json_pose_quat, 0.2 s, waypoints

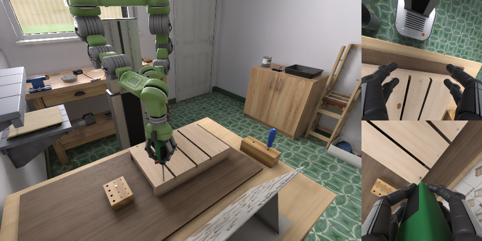R 683 -164 220, 3 1 -100, 78 62 3, 18, tips 21 -16 144, 18 18 146, -18 16 145, -18 -17 145. L 324 19 171, -4 17 -98, -22 96 18, 101, tips 18 58 146, 18 -59 147, -18 -58 147, -18 58 147. Base. Camera 1170 -408 700, -71 48 -52, 57 82 -1
{"right": {"position": [0.683, -0.164, 0.220], "rotation": [0.013, 0.434, 0.901, 0.009], "gripper": 0.018, "thumb": [0.021, -0.016, 0.144], "index": [0.018, 0.018, 0.146], "middle": [-0.018, 0.016, 0.145], "ring": [-0.018, -0.017, 0.145]}, "left": {"position": [0.324, 0.019, 0.171], "rotation": [0.010, 0.110, -0.990, -0.089], "gripper": 0.101, "thumb": [0.018, 0.058, 0.146], "index": [0.018, -0.059, 0.147], "middle": [-0.018, -0.058, 0.147], "ring": [-0.018, 0.058, 0.147]}, "base": [0.000, 0.000, 0.000]}

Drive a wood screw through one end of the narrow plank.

{"right": {"position": [0.680, -0.164, 0.199], "rotation": [0.013, 0.435, 0.900, 0.010], "gripper": 0.003, "thumb": [0.018, 0.018, 0.122], "index": [0.018, -0.035, 0.104], "middle": [-0.018, -0.034, 0.103], "ring": [-0.018, 0.034, 0.102]}, "left": {"position": [0.326, 0.019, 0.171], "rotation": [0.011, 0.110, -0.990, -0.090], "middle": [-0.018, -0.059, 0.147]}, "base": [0.001, 0.000, 0.000]}
